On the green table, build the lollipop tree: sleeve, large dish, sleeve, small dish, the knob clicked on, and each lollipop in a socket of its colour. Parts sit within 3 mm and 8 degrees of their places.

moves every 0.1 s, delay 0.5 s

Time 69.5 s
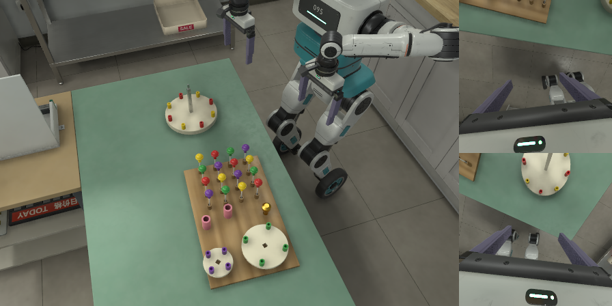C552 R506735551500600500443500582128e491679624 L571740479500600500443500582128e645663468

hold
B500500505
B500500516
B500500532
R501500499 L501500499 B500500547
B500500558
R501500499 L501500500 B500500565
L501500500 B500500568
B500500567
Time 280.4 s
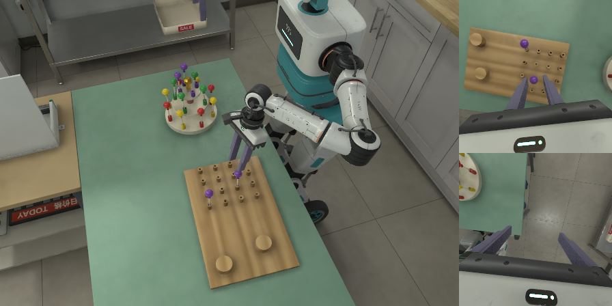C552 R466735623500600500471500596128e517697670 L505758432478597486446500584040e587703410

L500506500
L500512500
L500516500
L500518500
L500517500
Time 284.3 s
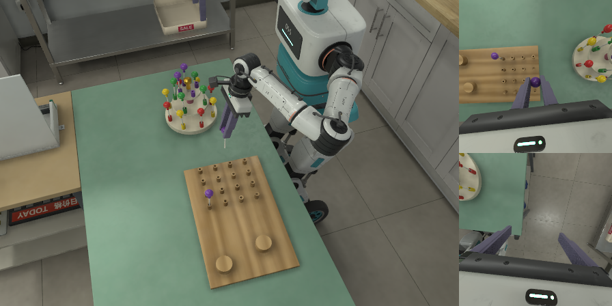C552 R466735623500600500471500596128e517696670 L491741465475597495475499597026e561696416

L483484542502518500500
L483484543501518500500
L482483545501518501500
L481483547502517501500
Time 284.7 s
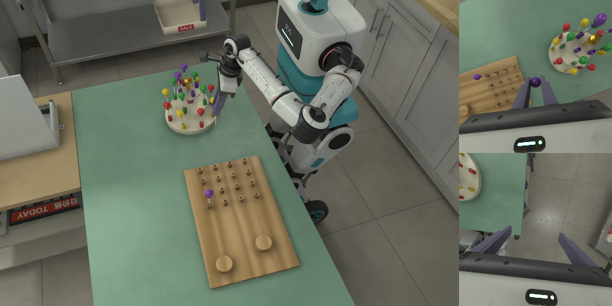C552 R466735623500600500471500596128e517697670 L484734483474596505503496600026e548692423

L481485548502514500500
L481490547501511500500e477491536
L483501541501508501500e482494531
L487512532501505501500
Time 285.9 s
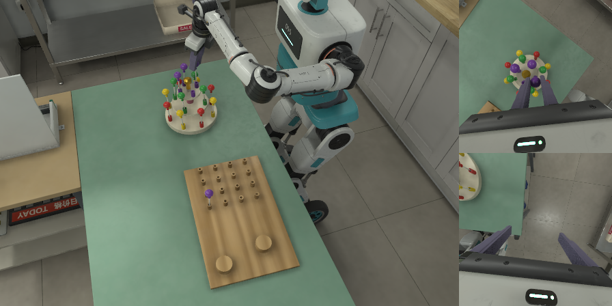C552 R466735623500600500471500596128e517696670 L467730525479596519546492588026e522688454

L500503501
L500506501
L500508501
L500510500500500501500
L500510500
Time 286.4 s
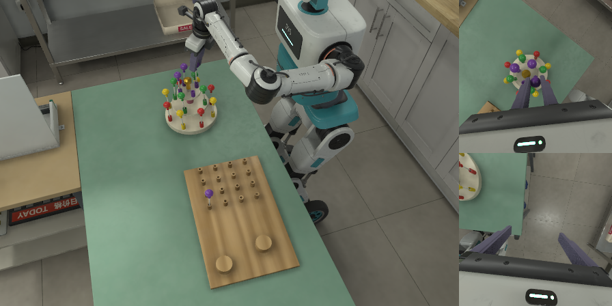C552 R466735623500600500471500596128e517696670 L467730525479596519546493588026e522688454

L500508500
L499506500
hold
L500501500
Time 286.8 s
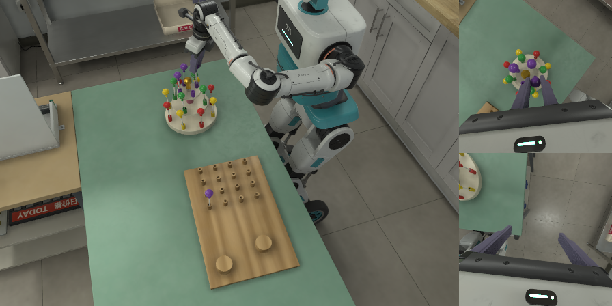C552 R466735623500600500471500596128e517696670 L467734526479596519546493588026e522690453

hold
hold
L500500500500500500514
hold
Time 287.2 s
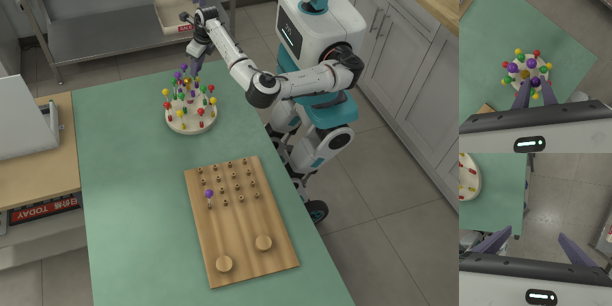C552 R466735623500600500471500596128e517696670 L467737526479596519546493588026e522692453

hold
hold
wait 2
L500499500
L500492500
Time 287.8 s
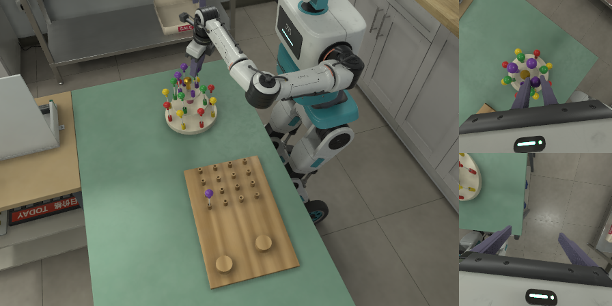C552 R466735623500600500471500596128e517696670 L467737526478596519546493588040e522692453

L500484500
L500478498
L501477495
L503482481500499500500
L504490465500496500500e514495477
L506500453499493500500
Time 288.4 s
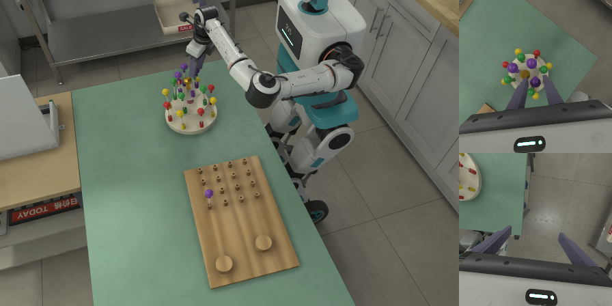C552 R466735623500600500471500596128e517696670 L467733526478596519546493588040e522690453

L507507448499490501500
L506512446499487501500
L506514446499485501500
L506514447499483501500
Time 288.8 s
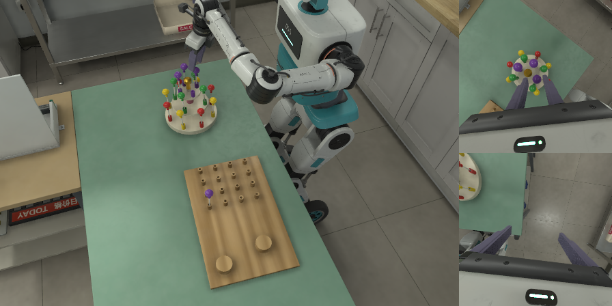C552 R466735623500600500471500596128e517696670 L467726520478596518545493589040e525686449

L507513448499482500500e527507475
L506513450499482500500e526504479
L506512451498482501500e526504481
L506512452498482501500
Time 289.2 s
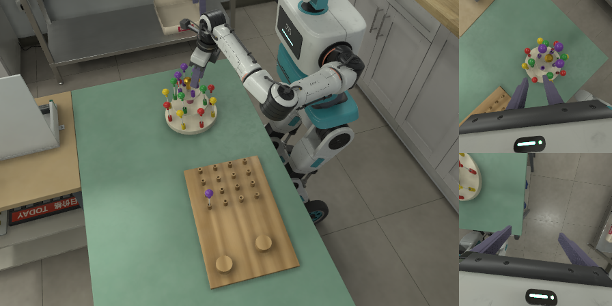C552 R466735623500600500471500596128e517696670 L470729497474596513529495596040e536691433

L506512452498481501500
L507513451498481500500
L507513450498482500500
L507513447498482501500
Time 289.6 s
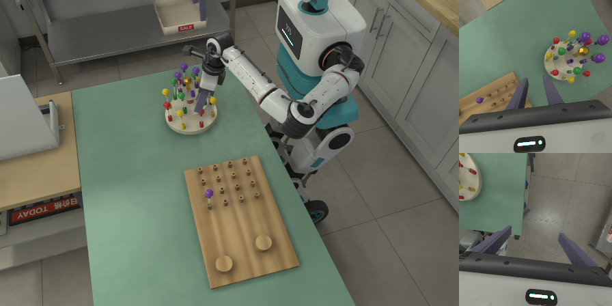C552 R466735623500600500471500596128e517696670 L473735474470595505502496600040e548694423

L508514446498483501500e522504491
L508515446498485500500e522503492
L507516448499487500500
L507520452499491500500
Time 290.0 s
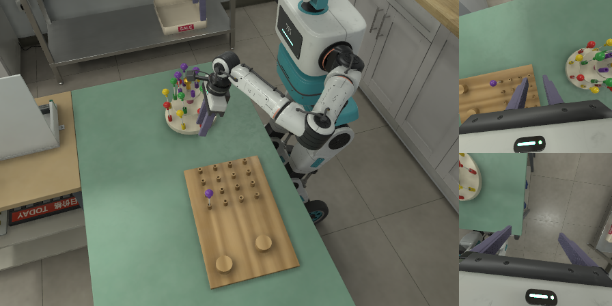C552 R466735623500600500471500596128e517696670 L476740452469595493474498597040e558697417

L506523459499494501500
L504522473499496500500
L502518486
L500510496
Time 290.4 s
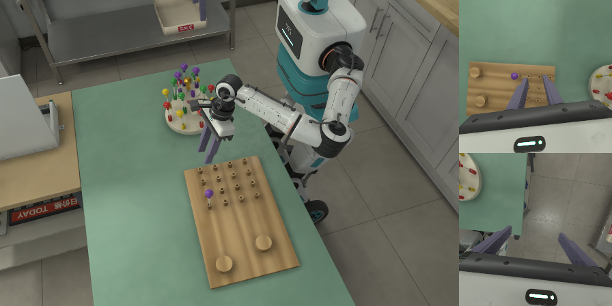C552 R466735623500600500471500596128e517697670 L479747428471594484451500587040e568700413

hold
L500500500
hold
L500501500
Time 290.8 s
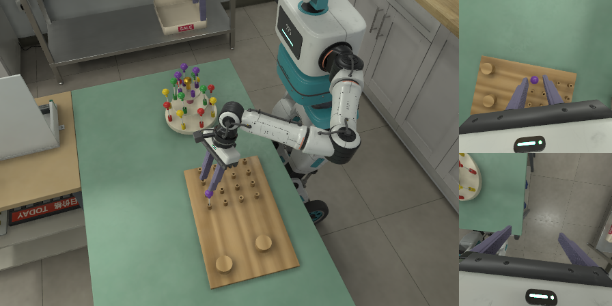C552 R466735623500600500471500596128e517697670 L481757413473594481444501583040e573703412

L500506500500500501500
L500512501500500502500
L500517501
L500518500
L500517500
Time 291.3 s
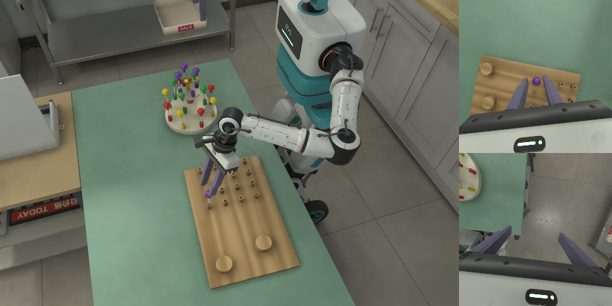C552 R466735623500600500471500596128e517697670 L481758413473594481444501583040e573703412

L500514500
L499508500
hold
L500500500
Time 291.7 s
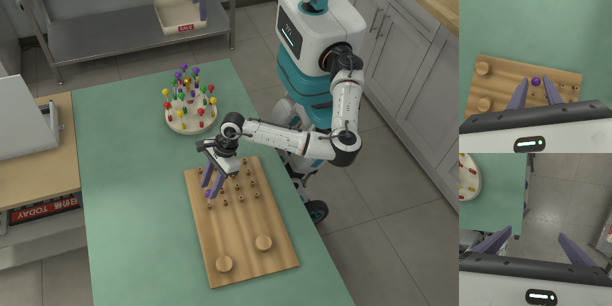C552 R466735623500600500471500596128e517697670 L481765413471594481444500583040e574706412

L500500500500500500479
hold
hold
hold
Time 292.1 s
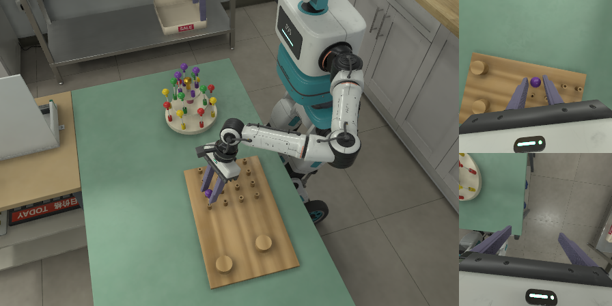C552 R466735623500600500471500596128e517697670 L481769413471594481444500583040e574707412

hold
hold
hold
L500500501500500500504
hold
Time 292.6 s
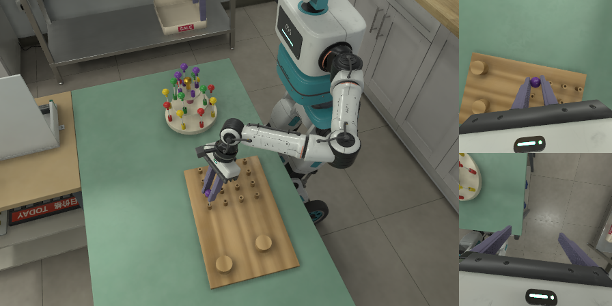C552 R466735623500600500471500596128e517697670 L481769413471594480444500583026e574707412

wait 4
L500500500
hold
hold
L500492500
L500485500
L500479500
L500476502e498490500
Re502498501 L498472512500501500500e494488501
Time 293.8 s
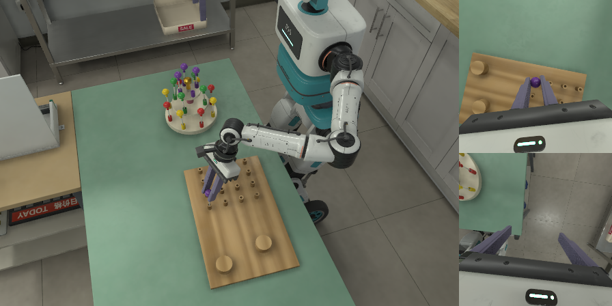C552 R466735623500600500471500596128e517697670 L481769413471594480444500583026e574707412

L495470525501503500500
L492473537501507499500
L490477545501510499500
L490481549501513499500
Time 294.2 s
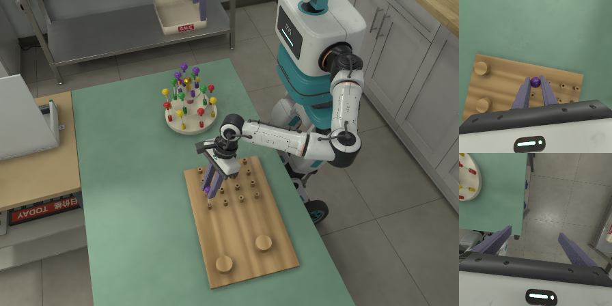C552 R466735623500600500471500596128e517696670 L481762413471594481444500583026e574704412

L490484550502516499500
L490485549503517499500e480493508
L491487547503517499500e481490509
L491487544502518499500
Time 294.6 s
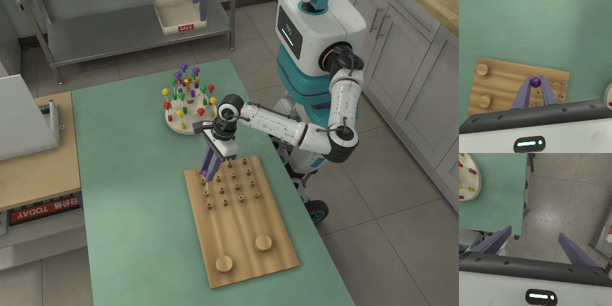C552 R466735623500600500471500596128e517696670 L478748428470594484452499588026e567700413

L491488543502518499500
L492487542502518499500
L493488542502518499500
L492487543502517499500
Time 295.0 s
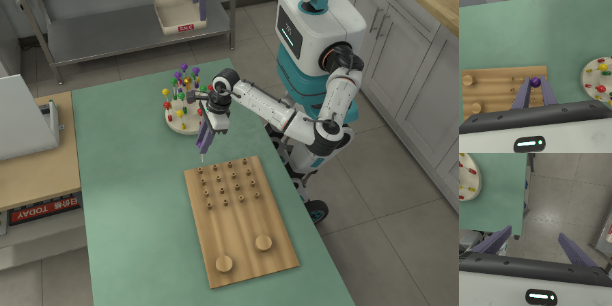C552 R466735623500600500471500596128e517696670 L474742450469595495475497597026e558697417

L492487544502517499500
L491486546502517498500
L491486548502517498500e473489526
L491486550501516499500e474486529
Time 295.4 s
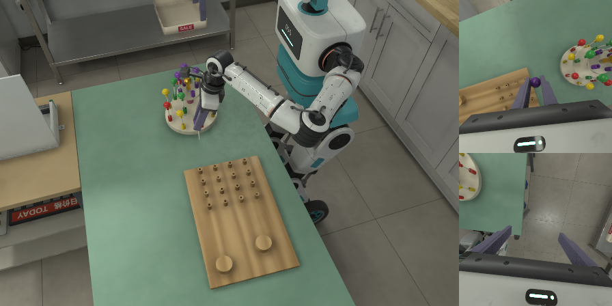C552 R466735623500600500471500596128e517696670 L471737466470595504500495600026e548695423

L491487550501513500500
L491493548501509500500
L492499543501507499500
L494506529
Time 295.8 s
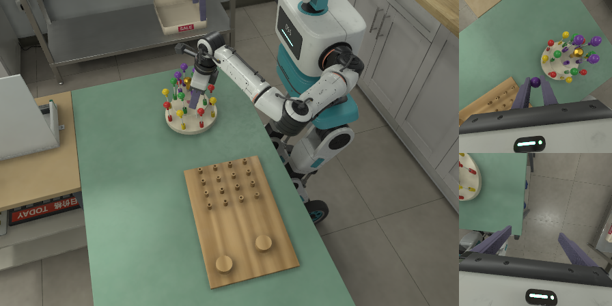C552 R466735623500600500471500596128e517696670 L467730489477596515529492595026e536691433

L497511515
L499509505500500501500
hold
hold
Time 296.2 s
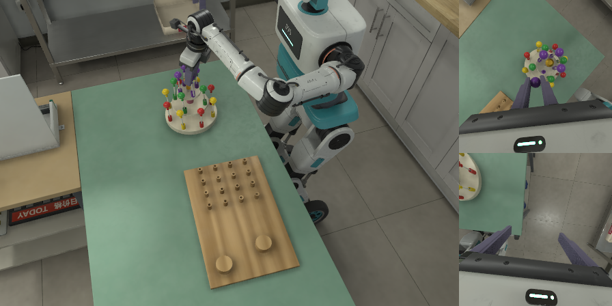C552 R466735623500600500471500596128e517696670 L463727508480596519542491590026e526688447

hold
L500502499
L500505499500501501500
L500508499
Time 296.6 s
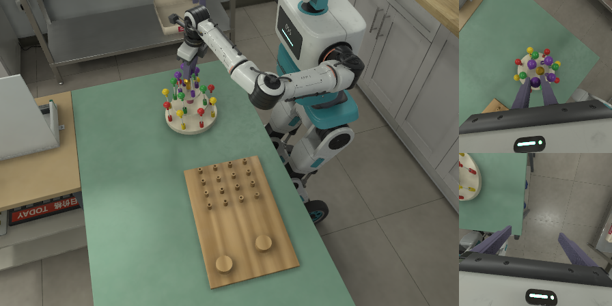C552 R466735623500600500471500596128e517696670 L462730514481596520545491589026e524689449

L500509500
L500510500
L500510500
L500508500
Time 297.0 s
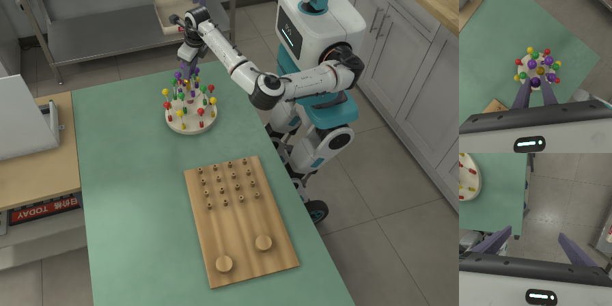C552 R466735623500600500471500596128e517696670 L462731514480596520545491589026e524690449

L501506500
hold
hold
L500500500
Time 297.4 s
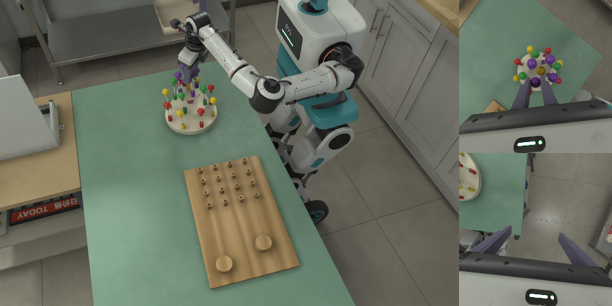C552 R466735623500600500471500596128e517696670 L462736514480596520545491589026e524692448

hold
L500500500500500500514
hold
hold
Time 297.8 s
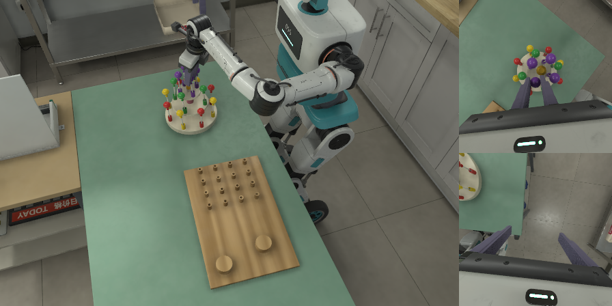C552 R466735623500600500471500596128e517696670 L462737514480596520545491589026e525693447

hold
L500499500
L500493500
L500486500
L500480500
L503476500500500501500e502484502
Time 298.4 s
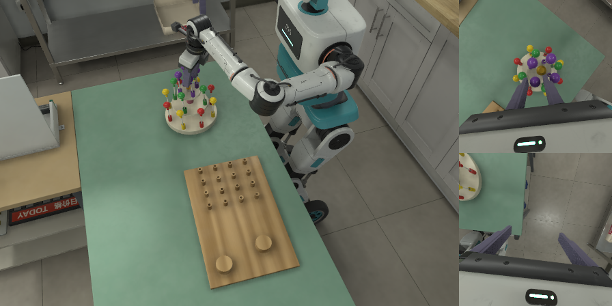C552 R466735623500600500471500596128e517696670 L462737514480596520545491589040e525693447

L513472498501499504500
L524470495502499509540
L533476493502500513540
L537484492503500515540
